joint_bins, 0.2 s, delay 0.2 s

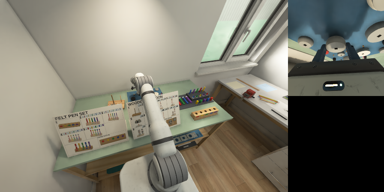R joints 3 65 59 -25 73 -48, 706 -119 48, -26 -39 -88, 84 -55 -1, 56. Torso joints 538. Base. Camera 4 124 755, 70 -23 -68, -31 -95 0

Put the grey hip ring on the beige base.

113 112 150 117 108 105 111 128 128 128 128
